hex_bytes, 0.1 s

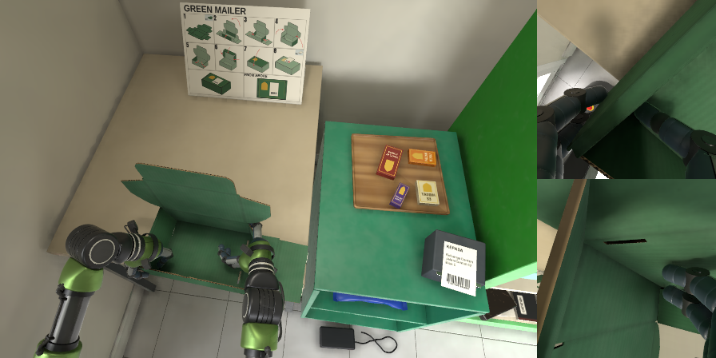R -121 825 287, -55 56 62, -60 25 -76, 76, tips 0 -52 145, 12 41 145, -12 42 146. L -333 827 210, -12 99 -6, 89 13 43, 24, tips 0 16 143, 12 -26 147, -12 -23 146. Base. Camera 859, -3 87 49, 100 4 0

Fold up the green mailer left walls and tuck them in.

8008008008008008006988008008008008008008008008007F47F1800800800800FFF80078A7B380086B7D98008657CD800800800
